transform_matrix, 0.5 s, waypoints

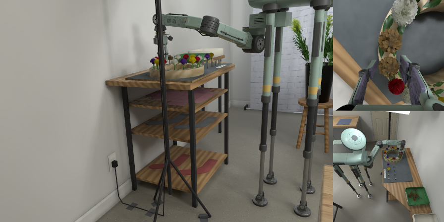R 744 252 950, 0 0 -100, -87 49 0, 57. Base. Camera -255 1802 1130, 52 -81 -28, -85 -52 -6
matrix: -0.491 -0.871 -0.002 0.744 -0.871 0.491 0.000 0.252 0.001 0.002 -1.000 0.950; gripper: 0.057
base: 0.000 0.000 0.000

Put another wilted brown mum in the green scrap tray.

matrix: -0.491 -0.871 0.000 0.745 -0.871 0.491 -0.001 0.252 0.001 0.000 -1.000 0.942; gripper: 0.030
